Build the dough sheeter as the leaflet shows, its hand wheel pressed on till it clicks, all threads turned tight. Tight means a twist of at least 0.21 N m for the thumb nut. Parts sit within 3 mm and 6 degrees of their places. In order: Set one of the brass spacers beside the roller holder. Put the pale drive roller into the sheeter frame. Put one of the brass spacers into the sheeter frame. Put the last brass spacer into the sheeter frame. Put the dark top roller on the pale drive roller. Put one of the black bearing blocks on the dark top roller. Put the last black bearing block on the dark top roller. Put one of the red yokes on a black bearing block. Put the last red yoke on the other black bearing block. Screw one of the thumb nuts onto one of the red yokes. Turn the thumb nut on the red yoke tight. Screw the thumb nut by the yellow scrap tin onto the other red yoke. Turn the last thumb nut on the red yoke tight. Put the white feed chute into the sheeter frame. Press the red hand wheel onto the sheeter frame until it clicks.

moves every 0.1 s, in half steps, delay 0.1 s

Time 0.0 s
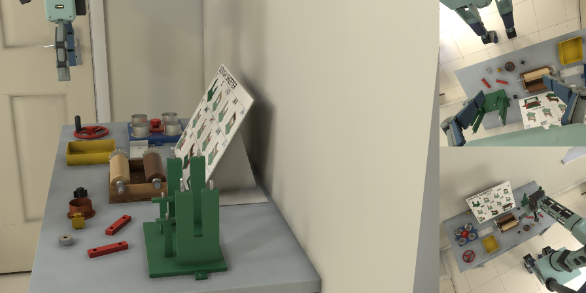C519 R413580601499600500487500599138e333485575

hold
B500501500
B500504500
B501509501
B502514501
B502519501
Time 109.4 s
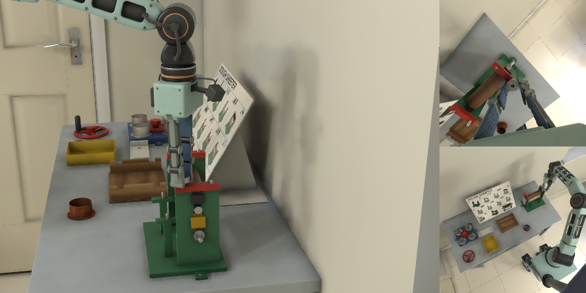C519 R480613533499600500450500413028e395521540

R499500498500618500500
R499500498500614500500
R499500498499616498500
R499500498497616499500
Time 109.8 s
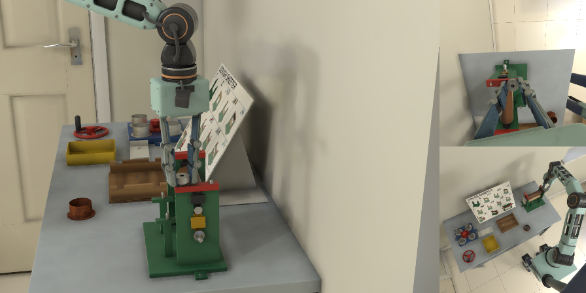C519 R480613533499600500401499483028e396520545

R499500498498616501500
R497500499500618500500
R497500499500616500500
R497500499498616501500
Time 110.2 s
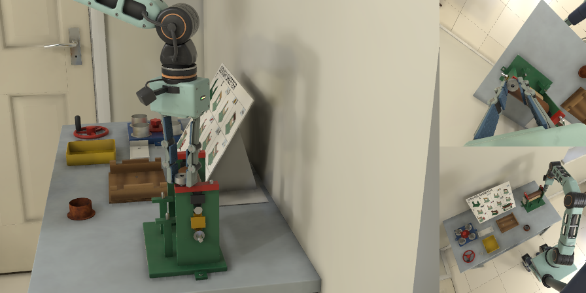C519 R480613533499600501423499564028e398519550

R497500499498616501500
R497500499498616501500
R497500499498618501500
R497500499498614501500
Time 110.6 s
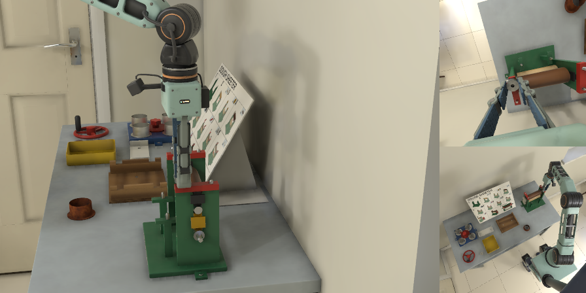C519 R480613532499600500499500600028e400519556

R496500499498616501500
R496500499498618501500
R496500501498614501500
R496500501498616501500
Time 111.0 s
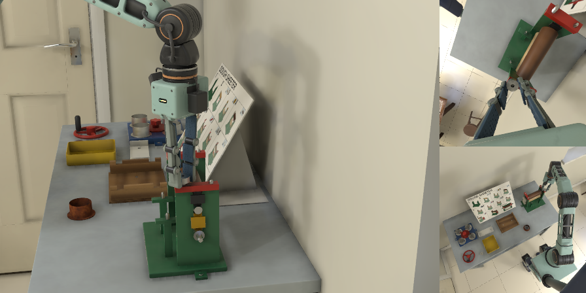C519 R480613532499600501576500566028e401519561

R496500501498616501500
R496500501498614501500
R496500501498616501500
R498500501498616501500
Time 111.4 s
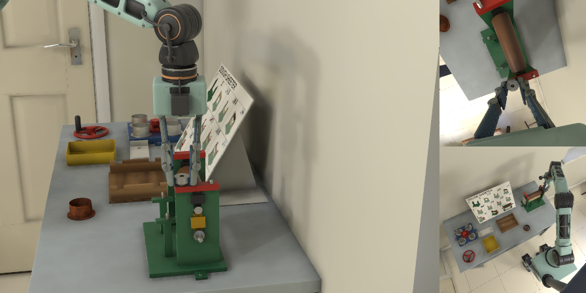C519 R480613532499600501599501485028e403520566

R498500501498616501500
R498500501500618500500
R498500501500614500500
R498500501498614501500
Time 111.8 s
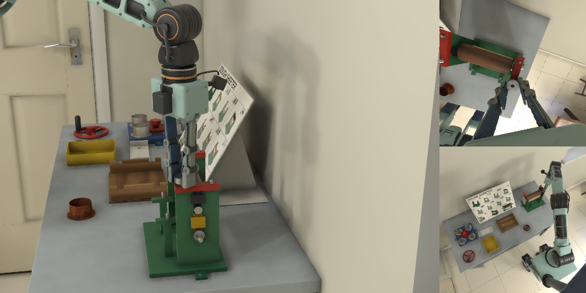C519 R480613532499600501552501414028e405521571

R498500501498614501500
R498500501498614501500
R498500501498608501500
R498500501498568501500
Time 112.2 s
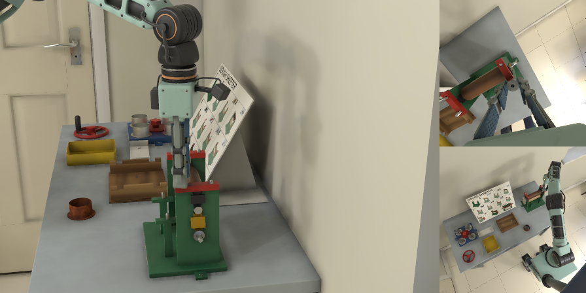C519 R480613532499600501471501404028e406524576

hold
R498500501498504501500
hold
hold
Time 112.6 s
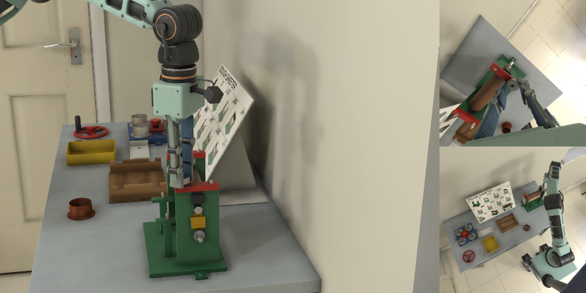C519 R480613532499600500460500408028e407524577

R498500501500498500510
hold
hold
hold
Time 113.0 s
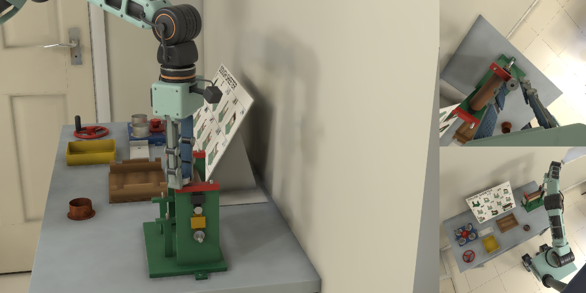C519 R480613532499600500460500408038e406524577

R502502499500492500500
R500502500500452500500
R499500498500408500500
R500498500500388500500
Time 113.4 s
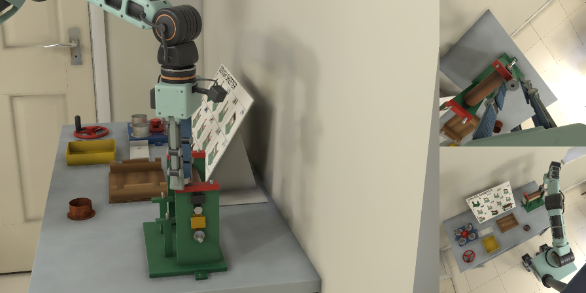C519 R480613532499600500494500400038e406523575

R500498500501386502500
R500500500501386502500
R502500499500386500500
R500500500502384499500
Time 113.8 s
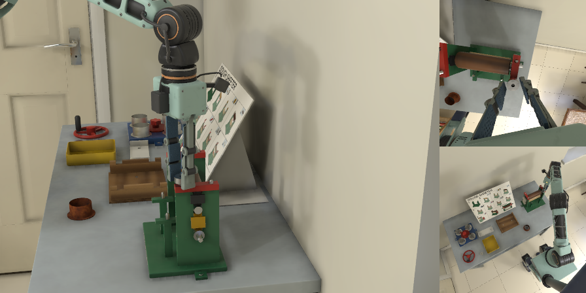C519 R480613532499600500573501431038e404521570

R500500500503386501500
R499500498501382502500
R500500500500386500500
R500500500500384500500
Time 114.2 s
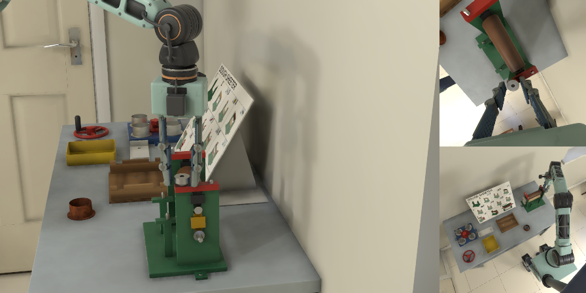C519 R480613532499600500599501511038e402519565

R500500500501384502500
R500500500501386502500
R500500500502386499500
R500498500502386499500
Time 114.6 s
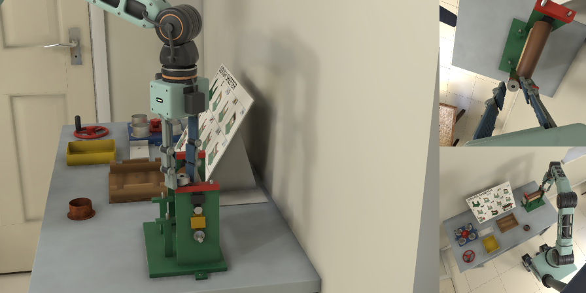C519 R480613532499600500556501583038e401518560

R500500500501384502500
R500500500501386502500
R500502500501384502500
R499500498500384500500
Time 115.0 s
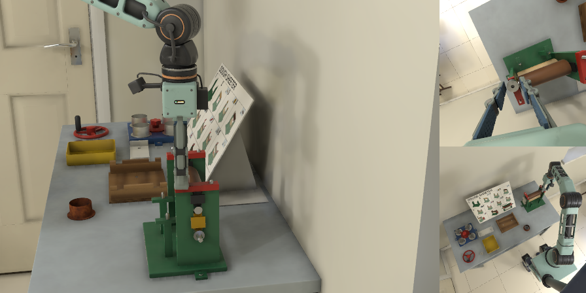C519 R480613532498600500474500597038e399518555

R500500500500382500500
R500500500500384500500
R500500500501386502500
R500500500501386502500
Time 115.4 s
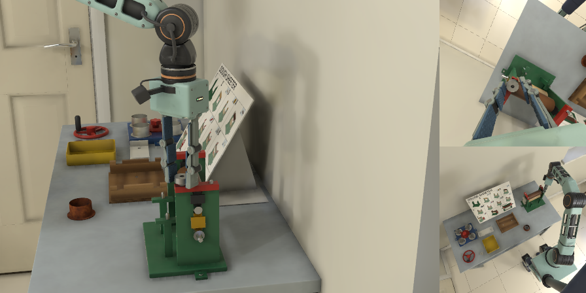C519 R480613532499600499409499541038e398519549

R500500500503386501500
R500500500502384499500
R502500499500386500500
R500500500500386500500
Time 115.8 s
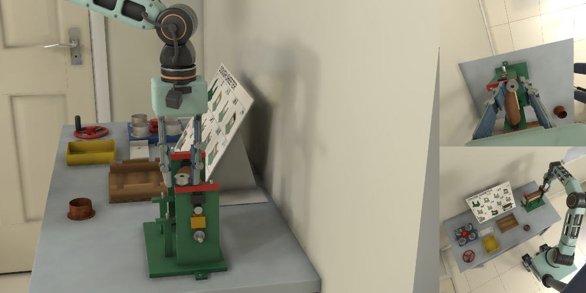C519 R480613532499600500410499457038e396520544

R500500500500386500500
R500500500500386500500
R500500500501392502500
R500500500501432502500e498512480
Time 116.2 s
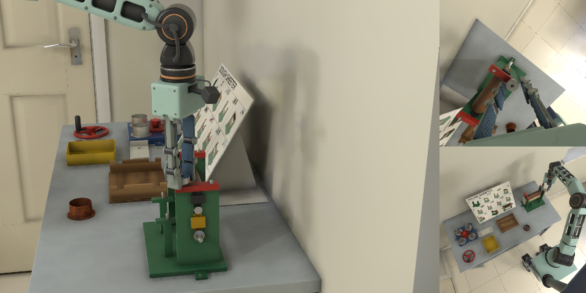C519 R480613532499600500472500404038e395522539

R500502500500476500500
hold
hold
R500500500500502500462
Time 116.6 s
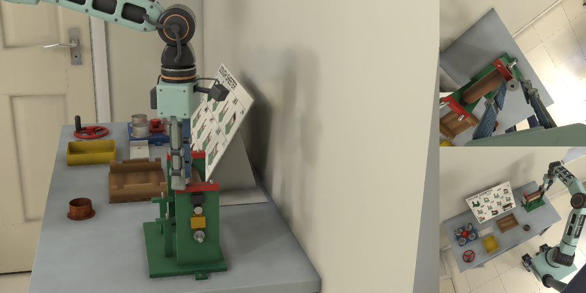C519 R480613532499600500483500402038e395523538

hold
hold
hold
hold
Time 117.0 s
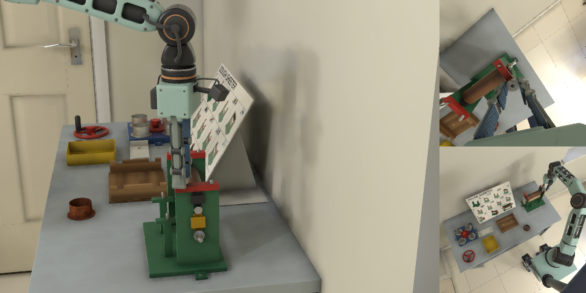C519 R480613532499600500482500402029e395523538

hold
R499498498500508500500
R499498498500548500500
R499498498500590500500
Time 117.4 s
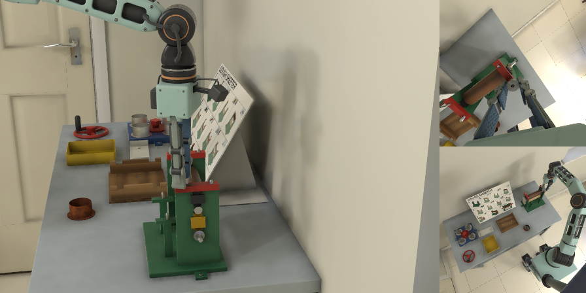C519 R480613533499600500468500405028e395522539

R499498498500612500500
R499498498499618498500
R499498498497616499500
R499498498497614499500
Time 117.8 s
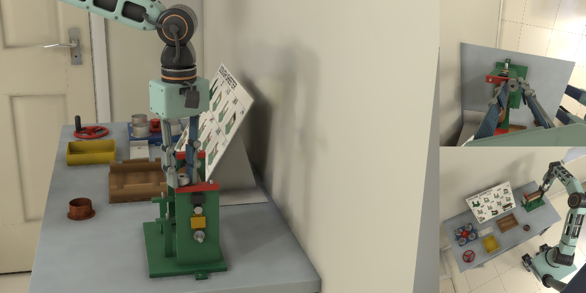C519 R480613533499600500407499462028e396520544

R499498498500616500500
R499498498500616500500
R497498499497616499500
R497498499498616501500
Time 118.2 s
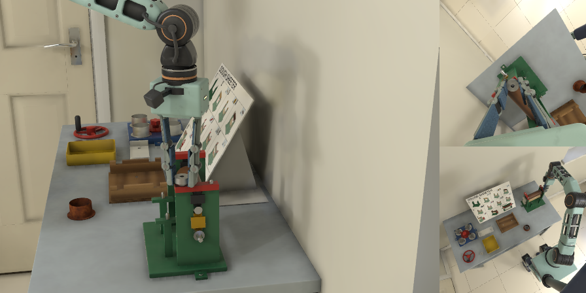C519 R480613533499600500411499546028e398519549

R497498499498616501500
R497498499498616501500
R497498499498618501500
R497498499498616501500
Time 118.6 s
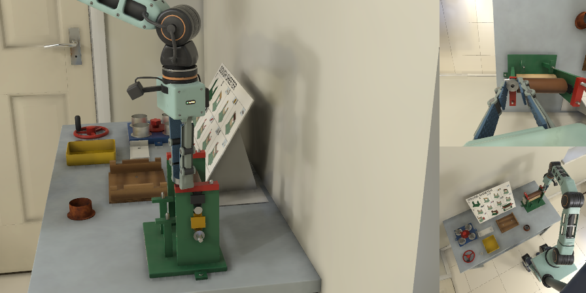C519 R480613532499600501478499598028e399519554

R496498499498616501500
R496498499498614501500
R496498499498614501500
R496498501498616501500
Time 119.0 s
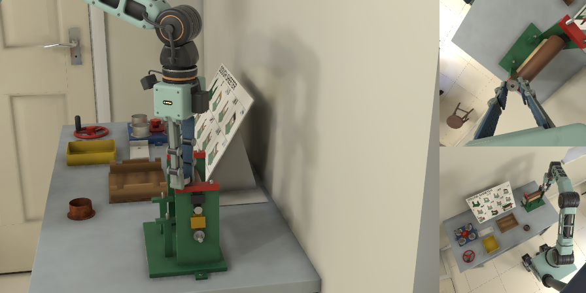C519 R480613532499600501561500579028e401519560

R496498501498614501500
R496500501498614501500
R496500501498614501500
R496498501498614501500
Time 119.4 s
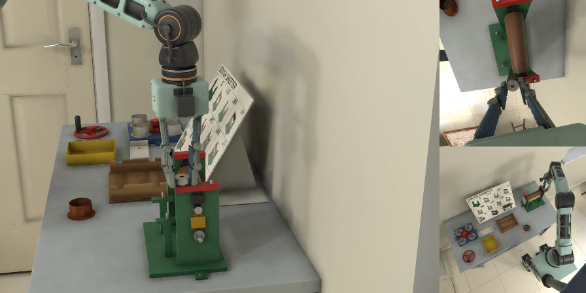C519 R480613532499600501600501506028e402519565

R498500501498614501500
R498500501498618501500
R498500501498618501500
R498500501500616500500
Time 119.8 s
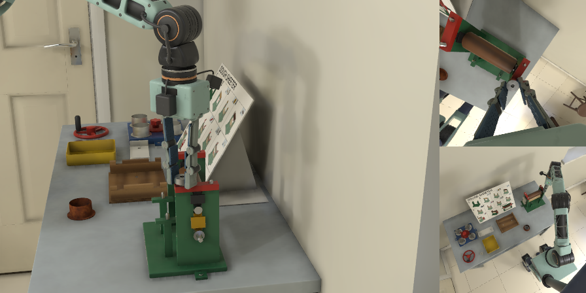C519 R480613532499600501569501428028e404521570

R498500501500616500500
R498500501498614501500
R498500501498616501500
R498500501498608501500
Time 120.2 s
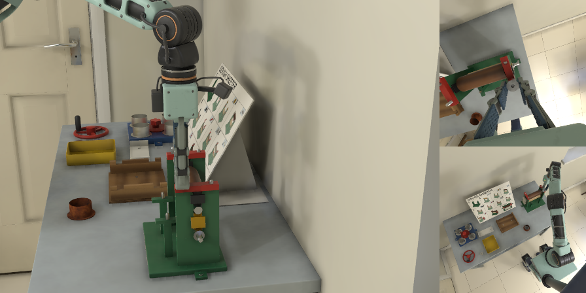C519 R480613532499600501490501401028e406523575

R498500501498568501500
R498500501498524501500
hold
hold
